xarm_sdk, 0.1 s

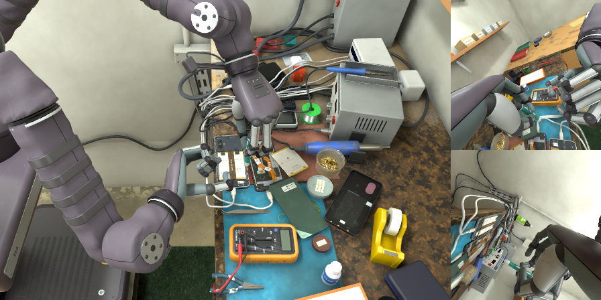R 629 -54 939, 89 42 -17, -42 91 0, 12, tips 16 22 121, 16 62 122, 7 35 80, -9 32 70, -22 32 63. L 672 -22 959, -1 -12 -99, -50 86 -10, 3, tips 15 -33 139, 24 -49 140, 7 -53 141, -9 -29 61, -22 -33 54. Camera 605 -506 1549, 3 63 -78, 100 -4 1
right.set_servo_cartesian([628.9, -53.5, 938.9, -179.0, 80.4, -153.9])
right.set_gripper_position(87)
right.move_thumb(15.8, 21.7, 121.5)
right.move_index(15.9, 62.2, 122.4)
right.move_middle(6.9, 34.6, 80.0)
right.move_ring(-8.7, 32.2, 69.8)
right.move_little(-22.3, 32.0, 63.0)
left.set_servo_cartesian([671.7, -22.4, 958.9, -174.1, -4.1, -150.2])
left.set_gripper_position(22)
left.move_thumb(14.8, -33.4, 138.9)
left.move_index(23.7, -49.0, 139.8)
left.move_middle(6.6, -53.5, 140.8)
left.move_ring(-8.8, -29.1, 61.4)
left.move_little(-22.0, -33.4, 54.1)

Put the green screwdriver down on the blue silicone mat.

right.set_servo_cartesian([640.8, -48.5, 936.8, -179.7, 80.3, -154.7])
right.move_thumb(15.8, 21.6, 121.5)
right.move_index(15.8, 62.2, 122.4)
right.move_middle(6.9, 34.5, 80.0)
right.move_little(-22.3, 32.0, 63.1)
left.set_servo_cartesian([671.3, -30.6, 958.4, -174.0, -4.0, -150.1])
left.set_gripper_position(0)
left.move_thumb(16.0, -40.7, 137.0)
left.move_index(22.5, -46.3, 138.5)
left.move_middle(6.1, -47.6, 138.0)
left.move_ring(-8.8, -29.0, 61.4)
left.move_little(-22.0, -33.2, 54.6)
